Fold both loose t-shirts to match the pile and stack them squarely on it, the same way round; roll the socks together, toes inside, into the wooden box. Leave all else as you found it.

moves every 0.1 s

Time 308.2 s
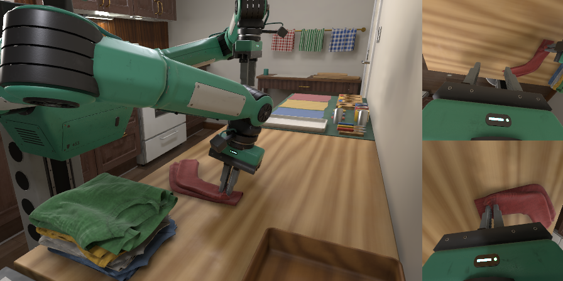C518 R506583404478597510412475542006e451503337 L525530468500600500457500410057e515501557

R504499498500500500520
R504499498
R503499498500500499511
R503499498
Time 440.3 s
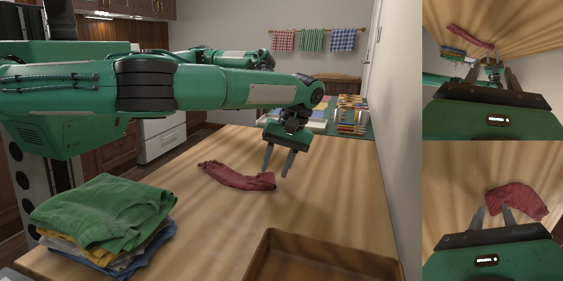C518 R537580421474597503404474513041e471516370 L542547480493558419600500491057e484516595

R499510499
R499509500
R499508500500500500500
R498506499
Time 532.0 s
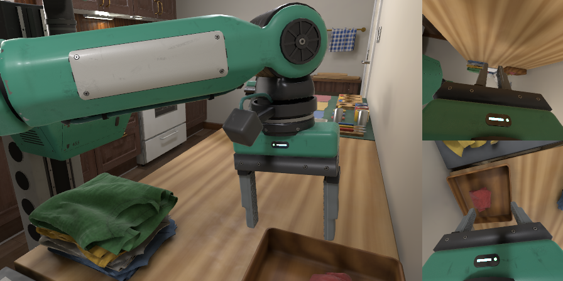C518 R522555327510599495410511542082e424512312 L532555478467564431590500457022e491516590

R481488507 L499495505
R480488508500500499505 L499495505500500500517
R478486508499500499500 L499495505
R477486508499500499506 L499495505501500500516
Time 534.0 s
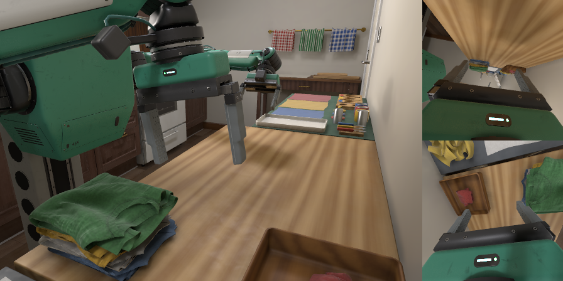C518 R494536338516598493411517542107e403506304 L533549486467564431590500457110e487517593

hold
hold
hold
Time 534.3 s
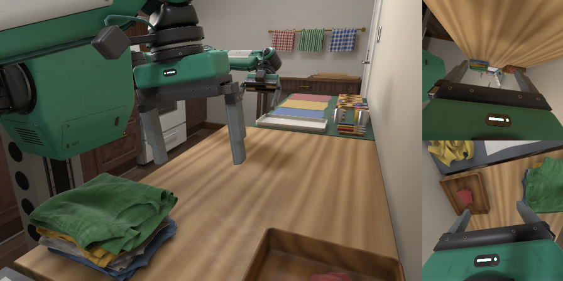C518 R494536338516599493411517542107e403506304 L533549486467564431590500457110e487517593

hold
hold
hold
hold
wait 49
done
